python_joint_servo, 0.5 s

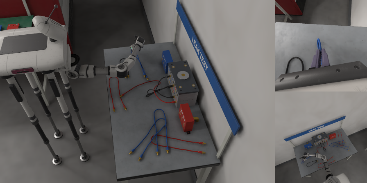R joints 14 87 -86 77 -71 71 -50, 758 363 62, -17 50 -85, 95 32 0, 6. Torso joints 631. Base. Camera 518 -1439 1621, 9 64 -76, 99 -16 -2
arm.servo_j([0.242, 1.511, -1.496, 1.336, -1.232, 1.247, -0.866])
arm.gripper.move(0.006)
torso.move(0.631)
base.move(0.000, 0.000, 0.000)

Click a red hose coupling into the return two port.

arm.servo_j([0.233, 1.458, -1.533, 1.328, -1.266, 1.202, -0.896])
arm.gripper.move(0.000)
